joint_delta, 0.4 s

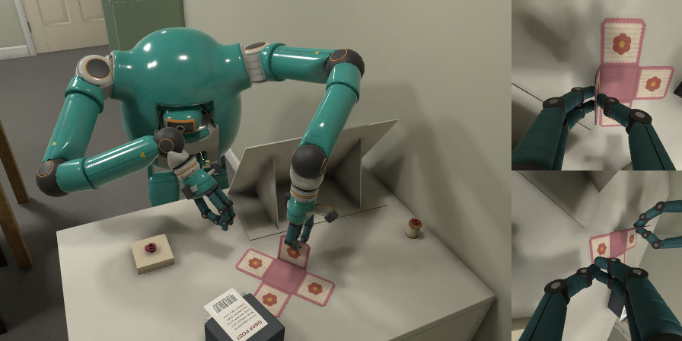R joints 82 38 -47 115 50 -80 35, 515 52 89, 44 47 -76, 51 57 64, 0, tips 0 -3 144, 12 5 146, -12 5 146. L joints 126 60 -110 81 -65 67 -4, 596 211 68, 4 -5 -100, 73 -68 6, 0, tips 0 7 145, 12 -7 146, -12 -6 146. Torso joints 408. Base. Camera 1301 -62 854, -77 19 -61, 21 98 2

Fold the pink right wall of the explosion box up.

R499499499498500501499500t500500501i500498499m500498499 L503497485501505485496500t500486493i500511495m500511495 B500500500
